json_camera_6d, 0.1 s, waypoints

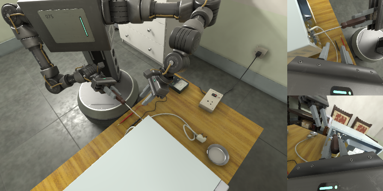R -124 1 686, 68 57 -45, -62 13 -77, 22. L 2 14 649, -56 63 54, -21 -74 64, 35. Camera 801, -6 -58 -81
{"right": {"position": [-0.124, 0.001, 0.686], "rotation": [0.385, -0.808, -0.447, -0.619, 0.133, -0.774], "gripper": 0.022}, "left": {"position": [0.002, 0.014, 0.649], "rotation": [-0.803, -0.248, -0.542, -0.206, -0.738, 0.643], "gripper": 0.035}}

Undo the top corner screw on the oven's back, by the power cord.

{"right": {"position": [-0.122, 0.002, 0.684], "rotation": [0.391, -0.806, -0.445, -0.614, 0.132, -0.778], "gripper": 0.012}, "left": {"position": [0.002, 0.015, 0.649], "rotation": [-0.808, -0.252, -0.533, -0.197, -0.738, 0.646], "gripper": 0.035}}
